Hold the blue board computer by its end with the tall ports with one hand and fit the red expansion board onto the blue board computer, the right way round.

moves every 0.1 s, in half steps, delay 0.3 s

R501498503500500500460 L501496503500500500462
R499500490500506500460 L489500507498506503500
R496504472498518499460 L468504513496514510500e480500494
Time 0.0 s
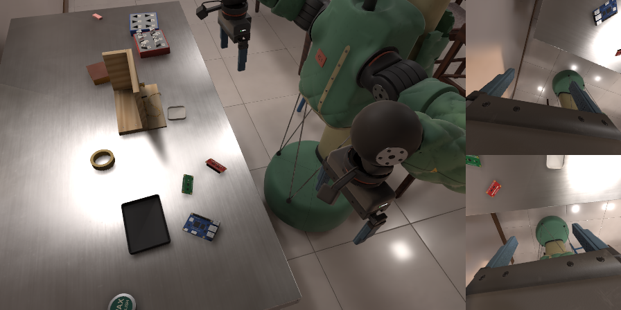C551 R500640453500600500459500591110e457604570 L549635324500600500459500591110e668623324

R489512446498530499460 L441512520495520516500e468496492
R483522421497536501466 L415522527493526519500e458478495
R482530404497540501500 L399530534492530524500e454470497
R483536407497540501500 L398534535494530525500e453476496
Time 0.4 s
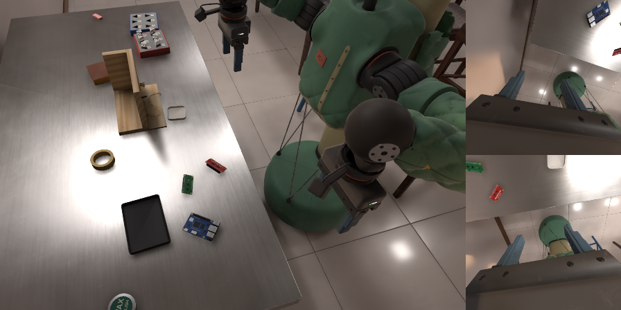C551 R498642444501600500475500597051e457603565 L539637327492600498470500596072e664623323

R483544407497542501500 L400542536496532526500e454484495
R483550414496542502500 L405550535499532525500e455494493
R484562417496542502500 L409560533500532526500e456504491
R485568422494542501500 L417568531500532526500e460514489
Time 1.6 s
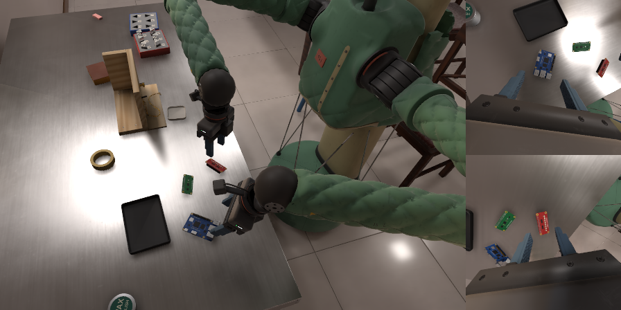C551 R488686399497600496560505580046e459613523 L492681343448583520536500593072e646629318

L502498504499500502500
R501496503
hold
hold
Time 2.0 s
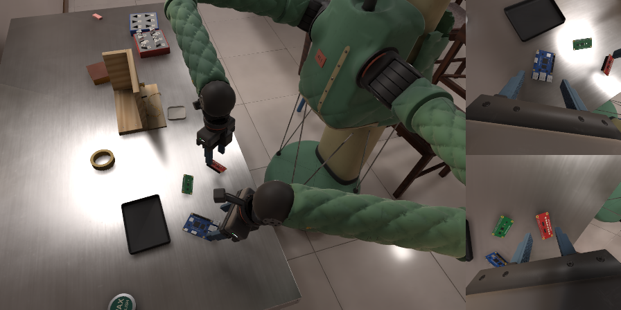C551 R488688399496600496562505579046e459614523 L491684344447582522538500592072e646633318

hold
R501496506 L502494504
R501494506
hold
hold
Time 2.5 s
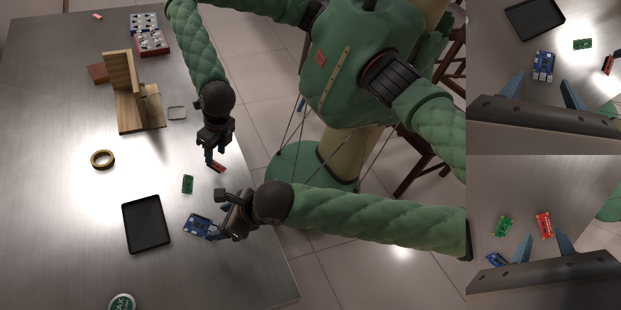C551 R489688399497600496562505579046e459614523 L491684343447582522538500593072e646633318

R502500501 L501498503
R502506501 L497504505
R503516502500498500500 L490514508e477510495
R502528504 L489530510500498500500e475518494
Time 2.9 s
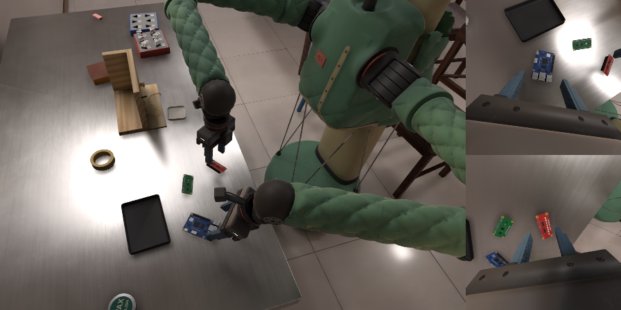C551 R489688399496600496562505579046e459614523 L491683344447582522538500593072e646633318

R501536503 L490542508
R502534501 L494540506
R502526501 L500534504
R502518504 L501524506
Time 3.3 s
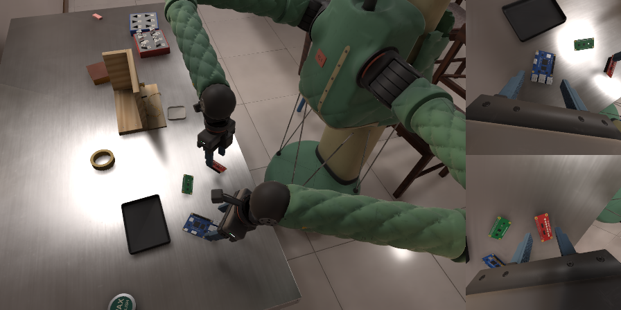C551 R489693399497600496561505579046e458617522 L489689345447582521537500593072e643635317

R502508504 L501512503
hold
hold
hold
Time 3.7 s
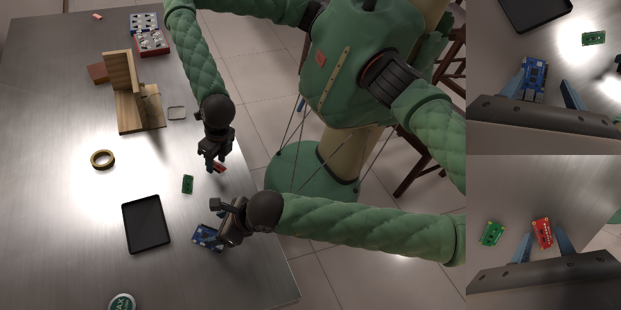C551 R489699399497600496561505579046e457619521 L489697345447582521537500593072e643637316

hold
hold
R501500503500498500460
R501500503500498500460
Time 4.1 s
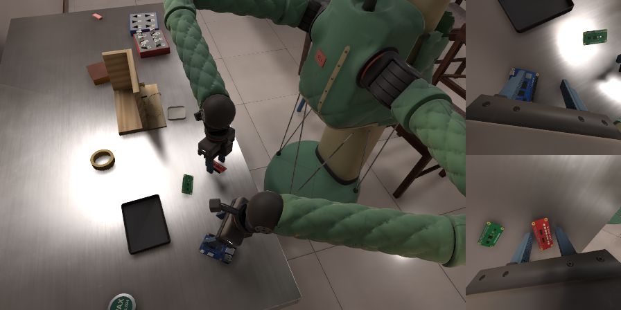C551 R489699399497600496561505579046e457620521 L489697345447582521537500593072e643637316

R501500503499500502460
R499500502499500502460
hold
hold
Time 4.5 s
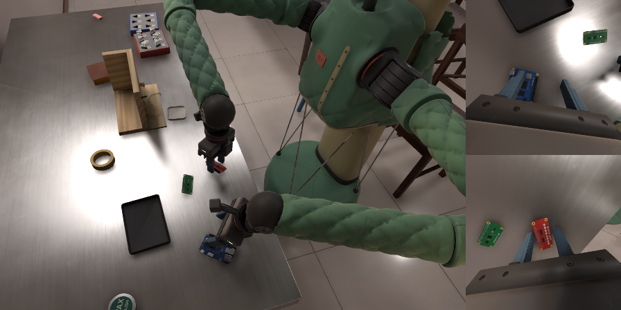C551 R489699399497600496560505580029e457620521 L489697345447582521537500593072e643637316

hold
hold
R501500503
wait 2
R501488503 L501476503
R501476503e504494493 L501452503
R501462503e506488494 L502438504
R502458504e505488496 L502438504
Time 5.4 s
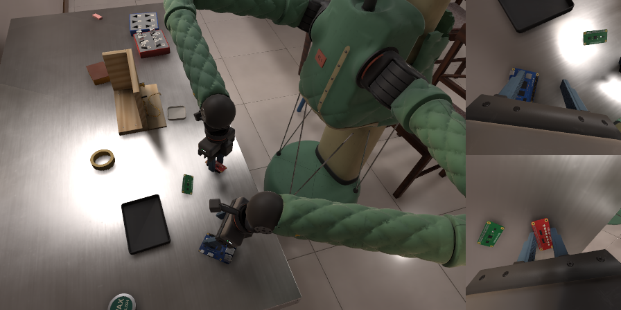C551 R489699399496600496560505580029e457619521 L488695345447582521537500593072e643637317

R501474503 L502462504
R500490500 L501484503
hold
hold
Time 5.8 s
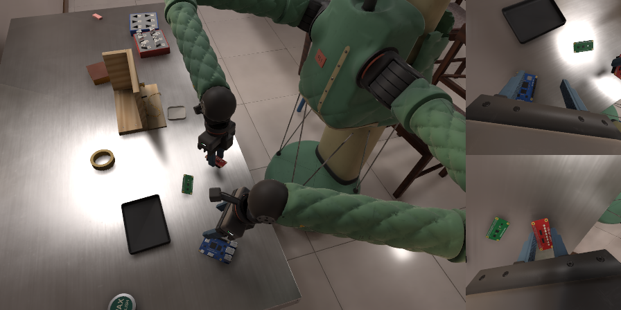C551 R489692399496600496560505580029e458615522 L489684345446582521537500593072e643634317

R502496504
hold
hold
L500498504
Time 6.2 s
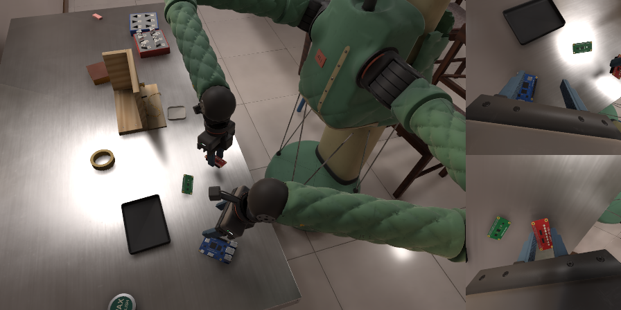C551 R489692399496600496560505580029e459615522 L489684345447582521537500593072e643635317

L499498506
L499496506
L499496506500502500500e488508497
L497496508e483512497
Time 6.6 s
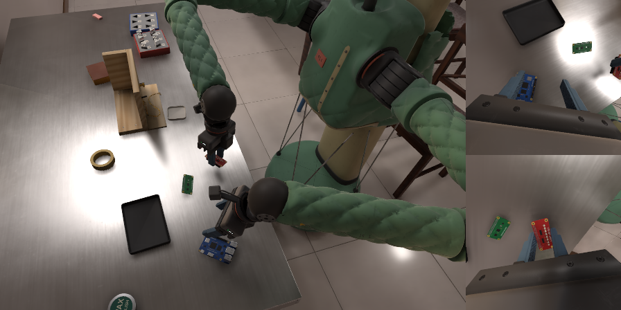C551 R489692399496600496560505580029e458615522 L488684346447582521537500593072e643634317

L497496508500502500500e483512497
L497496508500502500500e483514497
L497496508500502500500e483514497
L497496508500502500500e486516496
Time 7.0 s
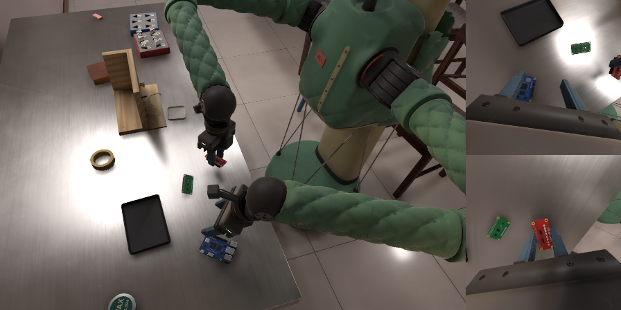C551 R489692399496600496560505580029e459615522 L488684346447582522538500592072e642636317

L499496509500502500500e486518496
L499496509500504500500e486520496
L497496508e486520496
L497496508500502500500e486522496
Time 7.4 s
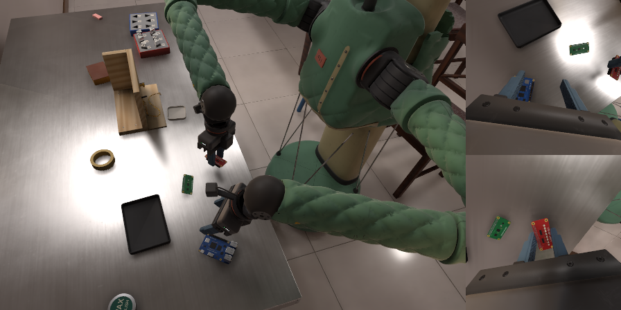C551 R489692399496600496560505580029e459615522 L487684348448582523540500592072e641640316

L497496508500502500500e486524496
L499496506502504501500e483526497
Le488524497
L502496504e488528497
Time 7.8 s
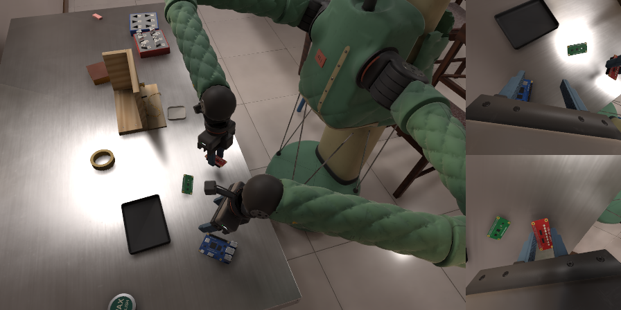C551 R489692399496600496560505580029e459615522 L486684349448582525542499591072e640644315

L502496504499502502500e492530497
L502496501e492528497
L503494499e492530497
L506494499e489528498
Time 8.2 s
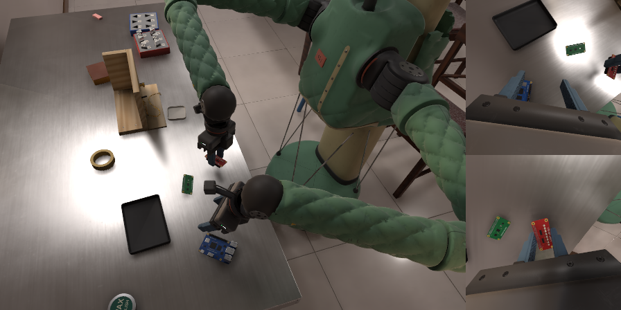C551 R489692399496600496560505580029e459615522 L486684349448581526544500590072e639649315

L507498497502502501500e494530499
L506496494e494530499
Re499514490 L507496493e494532499
L509494494e494532501
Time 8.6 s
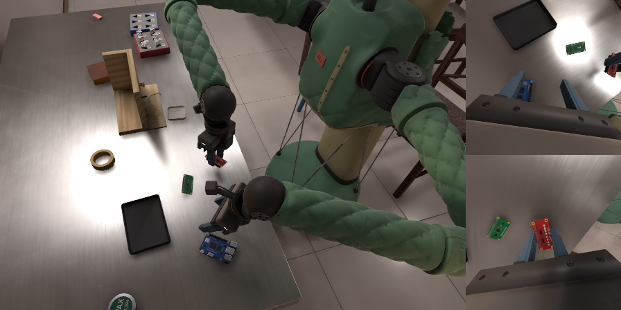C551 R489692399496600496560505580029e459615522 L487684348448581527544499590072e640655315

L510496492e497528501
L511498490e497526501
L512496489500498500500e502530501
L513494487e499530502
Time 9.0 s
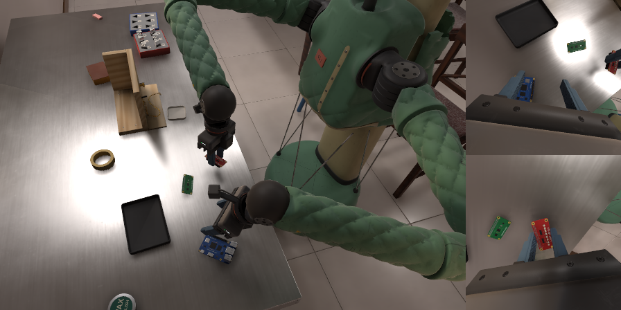C551 R489692399496600496560505580029e458615522 L489684346448581527545499590072e641661315

R501496503 L513496487e499528502
L514496485500498500500e499526502
L516496486e503524502
L516496486498498499500e503526502
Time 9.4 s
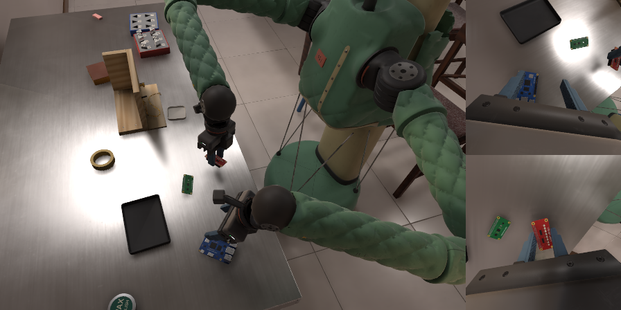C551 R489692399496600496560505580029e458615522 L491683342447581527544499590072e643666315

L517496485e501526503
L517496485500498500500e505526503
L517498485e505522503
L516498486498498499500e503522502
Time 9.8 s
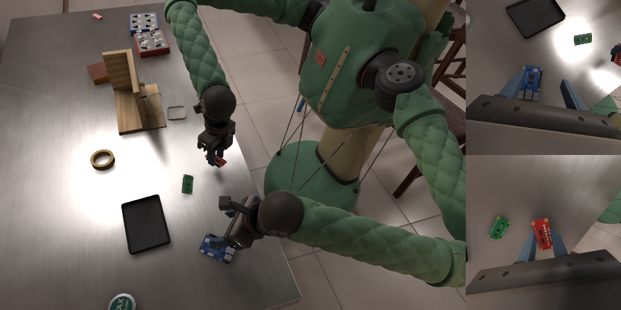C551 R489692399496600496560505580029e458615522 L495683339447581526543499591072e645670316

L514496485e503522502
L513496487498498499500e503520502
L515496488e501520503
L514494490500498500500e501520503
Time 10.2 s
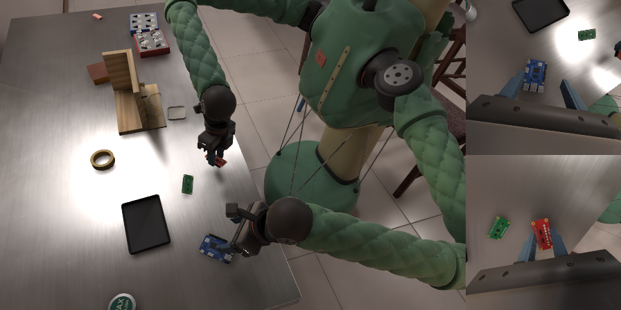C551 R489692399496600496560505580029e458616522 L498683335447581525541499591072e648674317

L514496490500496500500e496516502
L513496491e499516502
L511496493e496518502
L509496494498500499500
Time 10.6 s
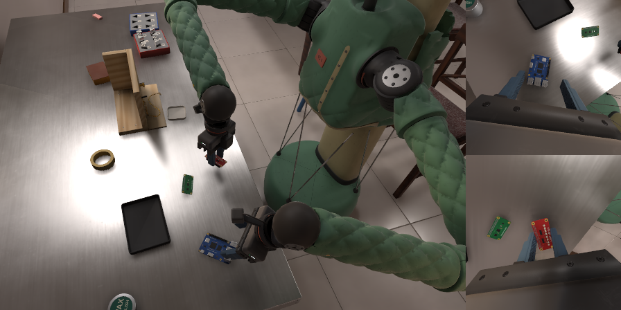C551 R489692399496600496560505580029e458616522 L501683331447581523539499592072e650676317

L508496495498498499500
L507496497e494514501
L506496499
L503498499
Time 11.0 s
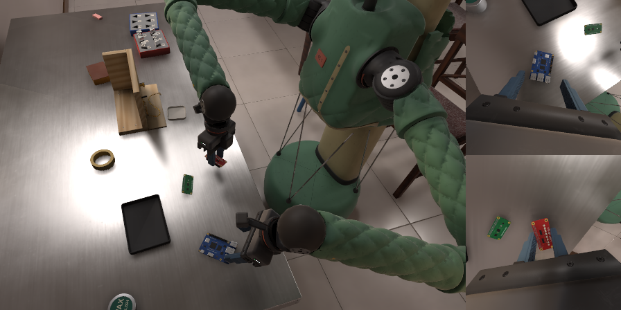C551 R489692399496600496560505580029e458615522 L503683330447582522538500592072e652676317

hold
hold
hold
hold
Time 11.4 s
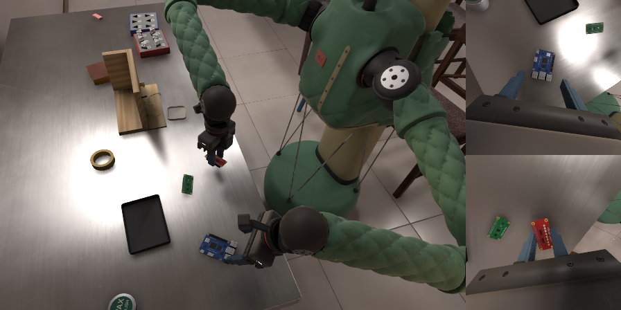C551 R489692399496600496560505580029e458615522 L503683329447582522538500592072e652677318

hold
L502494504
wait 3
R502490501 L495504504
R501480498 L489514507
R500472488500498500500 L486530510
R501468479500492500500 L487544509
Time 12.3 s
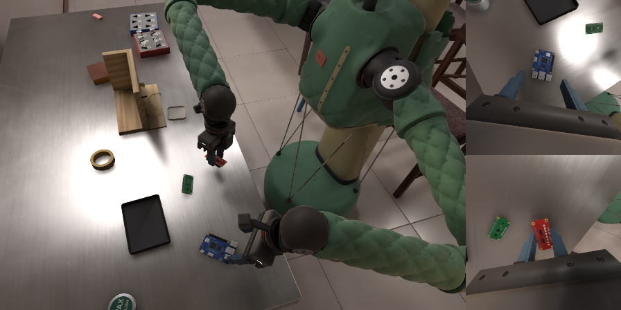C551 R489692399496600496560505580029e458615522 L503683329447582522538500592072e652677318

R504470472501470498500 L492544505
R505474465501448498500e508520460 L498538503
R503482464503436499500e510524454 L501524503
R503484464503432499500e510530450 L502512504
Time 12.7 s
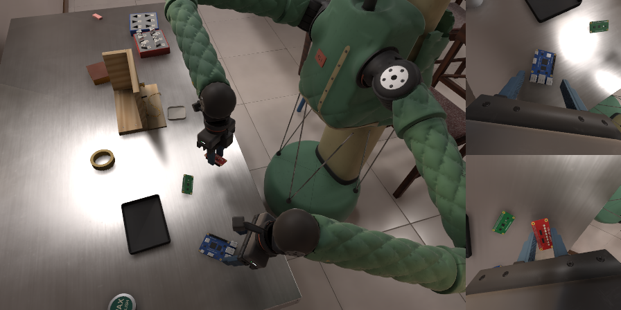C551 R489686395497600496556505583029e460615518 L500691330447582522538500592072e651681318

R503486464503430499500e511532448 L501502503
R503488464503432499500e513530449 L501498503
R504488463502430501500e516528444
R503492462502432501500e518526445
